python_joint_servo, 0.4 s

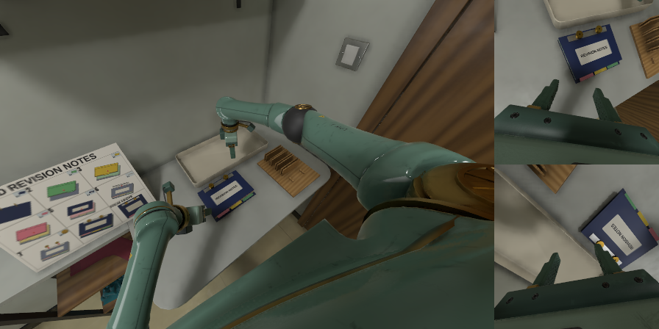R joints 75 21 -84 41 106 -91 163, 601 -256 150, -1 0 -100, -90 43 1, 66. L joints 13 2 -39 112 44 -106 51, 393 -17 154, 35 -37 -86, -46 -87 18, 66. Torso joints 408. Base. Head -31 50. Camera 110 -40 681, 55 -33 -77, -51 -86 0
right.servo_j([1.306, 0.368, -1.458, 0.722, 1.845, -1.596, 2.850])
right.gripper.move(0.066)
left.servo_j([0.229, 0.041, -0.676, 1.963, 0.767, -1.845, 0.882])
left.gripper.move(0.066)
torso.move(0.408)
base.move(0.000, 0.000, 0.000)
head.move(-0.537, 0.872)

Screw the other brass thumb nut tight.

finish()
